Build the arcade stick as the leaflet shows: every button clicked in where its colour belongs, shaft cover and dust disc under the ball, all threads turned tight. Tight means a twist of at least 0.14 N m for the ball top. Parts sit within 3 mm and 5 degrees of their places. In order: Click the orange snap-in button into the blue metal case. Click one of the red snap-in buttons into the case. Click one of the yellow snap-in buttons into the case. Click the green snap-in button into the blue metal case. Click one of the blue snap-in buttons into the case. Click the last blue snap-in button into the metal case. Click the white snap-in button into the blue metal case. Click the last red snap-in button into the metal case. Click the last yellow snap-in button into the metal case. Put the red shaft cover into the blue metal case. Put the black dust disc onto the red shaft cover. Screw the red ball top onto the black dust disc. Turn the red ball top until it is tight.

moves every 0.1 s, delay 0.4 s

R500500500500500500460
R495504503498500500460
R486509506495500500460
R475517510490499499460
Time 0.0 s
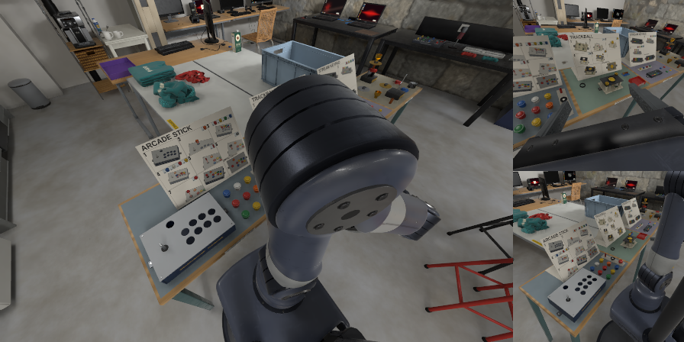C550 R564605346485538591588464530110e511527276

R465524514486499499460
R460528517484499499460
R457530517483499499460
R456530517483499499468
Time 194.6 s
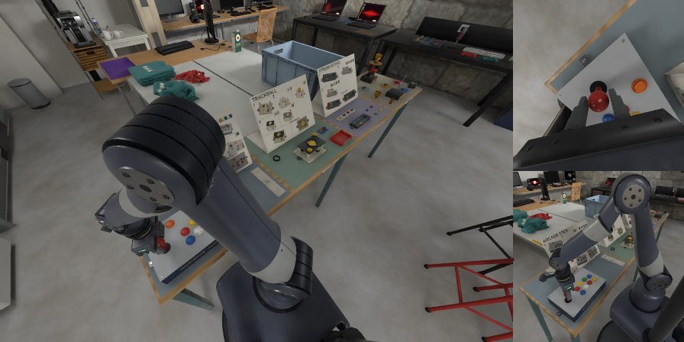C550 R420656301501600500470500595040e477537288

R501500500500482500500
R501500500
hold
R501499500500500500493
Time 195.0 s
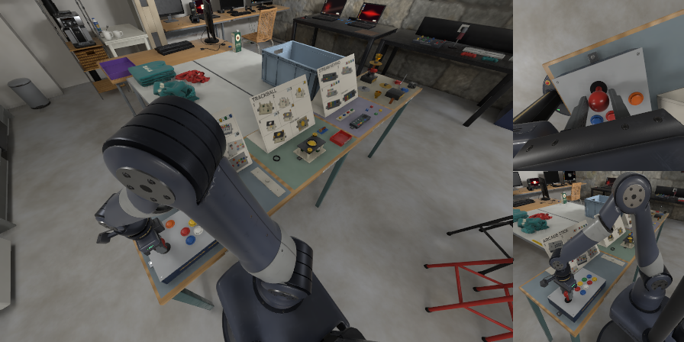C550 R420656301500600500432500574040e477537288

R501499500
R501499500500500500493
hold
R502499500499501500493
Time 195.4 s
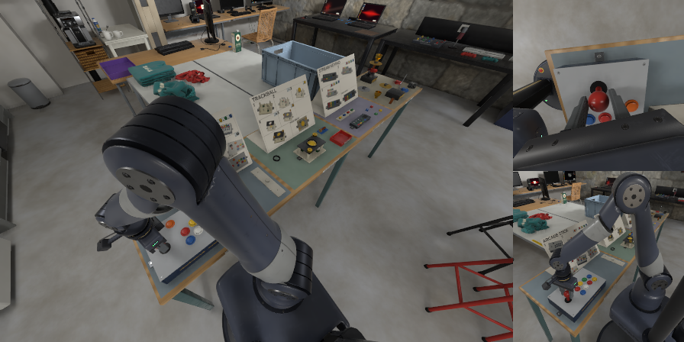C550 R420656302500600500421500562040e477537288

hold
R502499500500504500500
R502499500500514500500
R502499500500524500500
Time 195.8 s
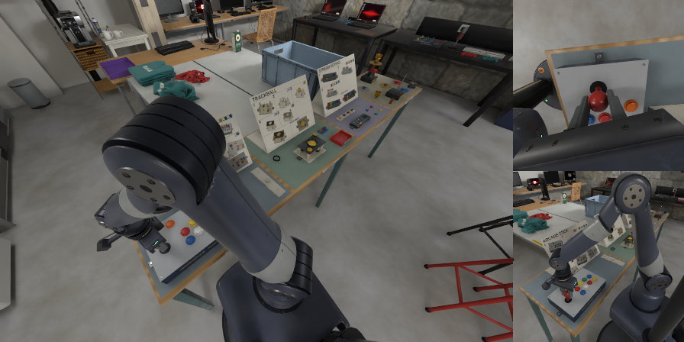C550 R420656301500600500421500562033e477537288

R501500500500528500504
R501500500500529500500
R501500500501529500504
R501499500501524500500
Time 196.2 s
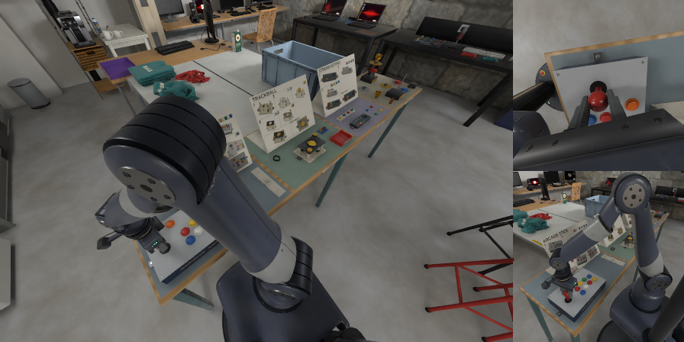C550 R420656302500600500430500571033e478537288

R501499500500513500500
hold
R501499500500501500504
hold
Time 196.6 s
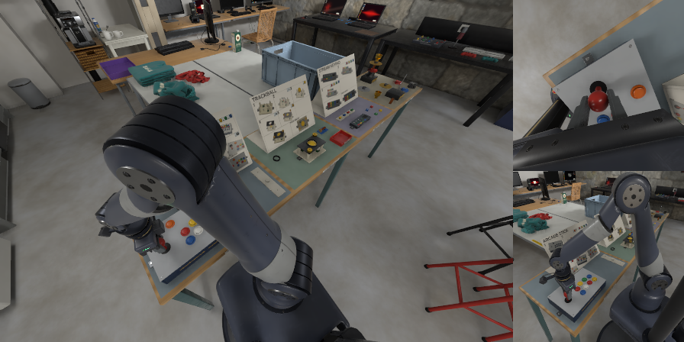C550 R420656302500600500463500593034e477537288

hold
hold
hold
R501499500500500500490
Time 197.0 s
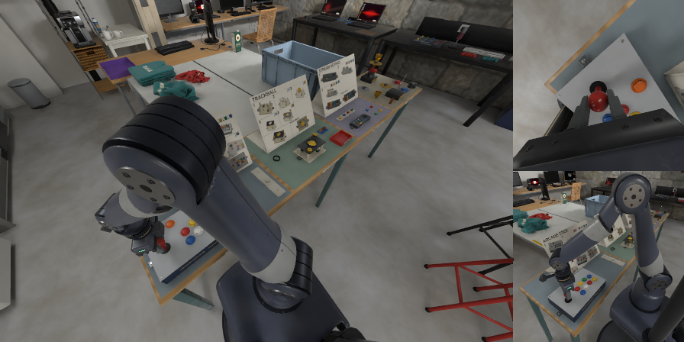C550 R420656301500600500470500595033e477537288

hold
R501499500500503500500
R501499500500510500500
R501499500500517501500
R501499500500520501500
R502499500500518500500
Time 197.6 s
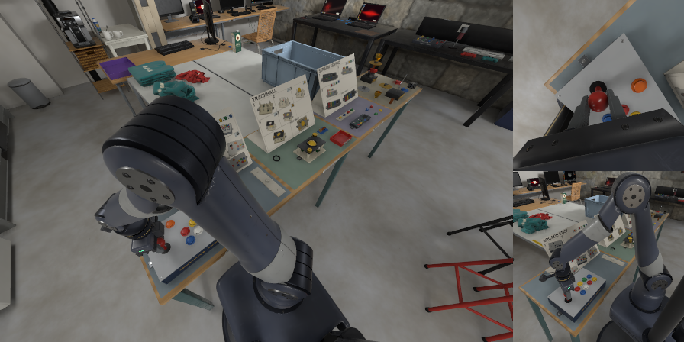C550 R420656301500600500470500595033e477537288

R503499500500512499500
hold
hold
R502499500500502500517
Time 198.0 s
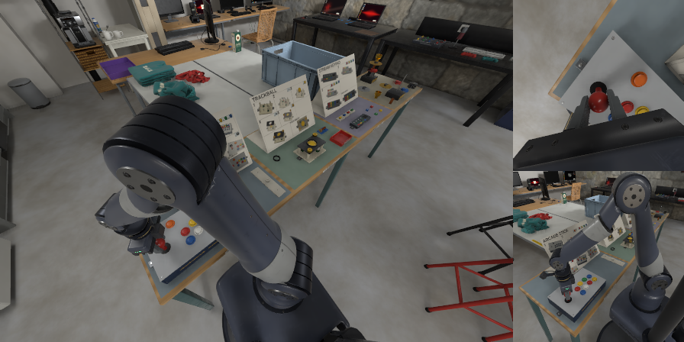C550 R420656301500600500491500600033e478537288

hold
hold
hold
hold
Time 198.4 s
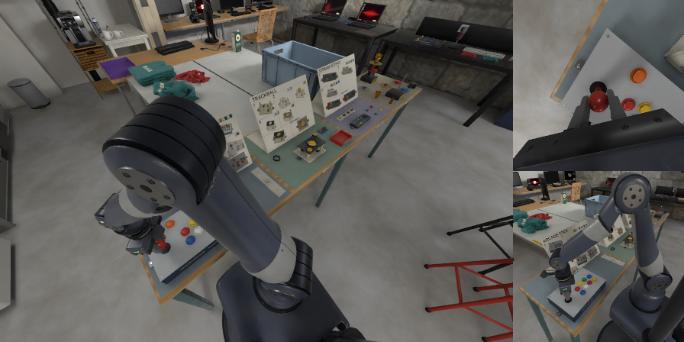C550 R420656301500600500496500600033e478537288

R501493500
R501483501
R502471500
R503461500
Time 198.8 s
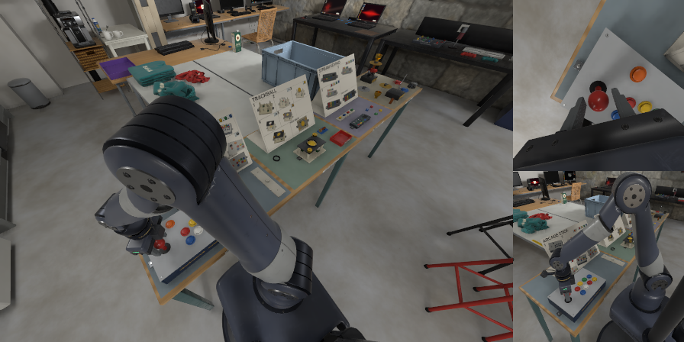C550 R420656301500600500498500600050e477537288

R510459498501498503500
R519464496502495506500
R527470494503492508500
R532477492504490510500
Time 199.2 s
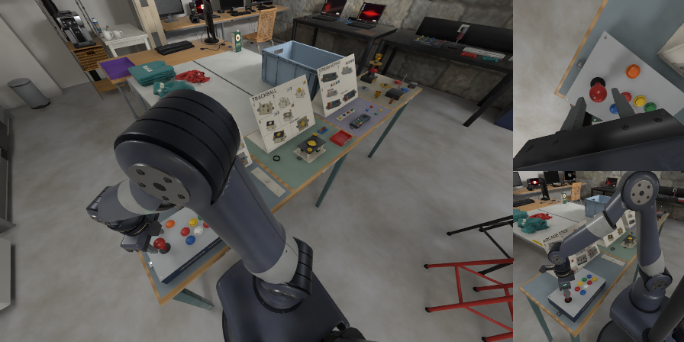C550 R421647301500600500498500600050e482535287

R535481491505490511500
R537483491505490512500
R534485492504491510500
R530487493503492509500
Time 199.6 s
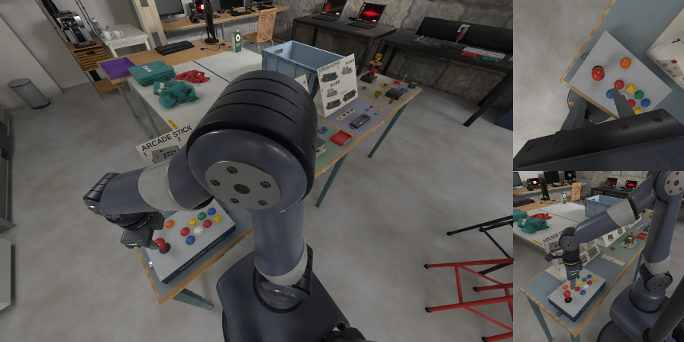C550 R431632299488599504487495599050e507528281

R520491496502494506500
R512494498502496504500
R507497499
R504498499
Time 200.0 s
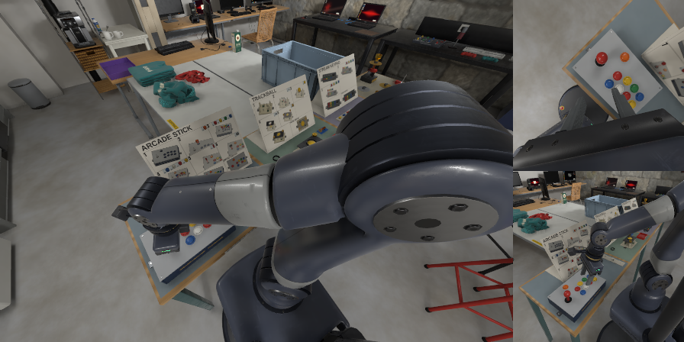C550 R444626296473596507477486596050e529528275

R502499500500500500500
hold
hold
R500500500
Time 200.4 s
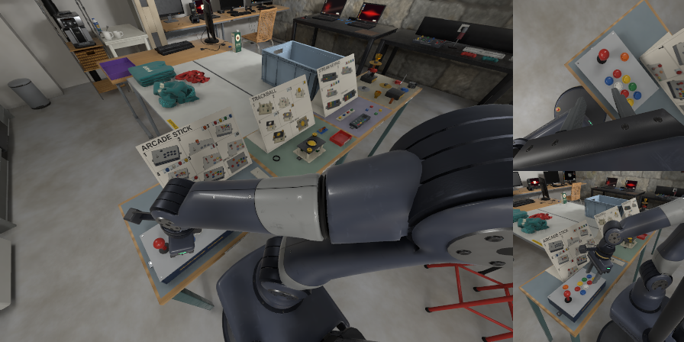C550 R449623295467594508473482595050e541530272

hold
hold
hold
hold
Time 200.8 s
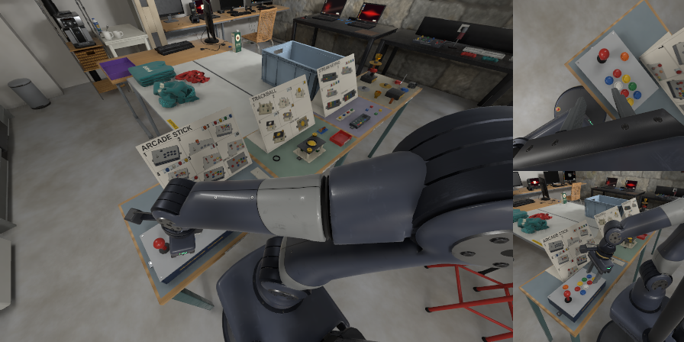C550 R449623294467594508473482595050e542531272

hold
hold
hold
hold
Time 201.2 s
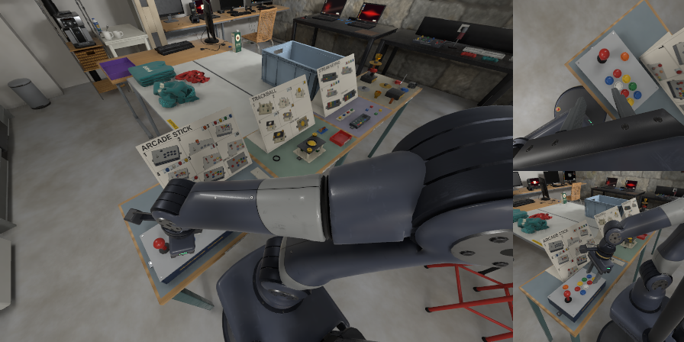C550 R449623294467594508473482595050e542531272

hold
hold
hold
hold
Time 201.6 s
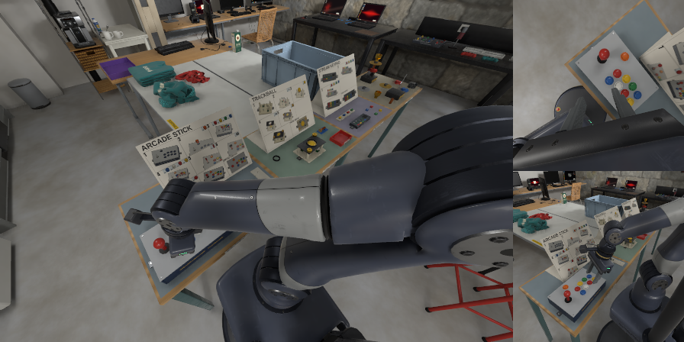C550 R449623294467594508473482595050e542531272

done
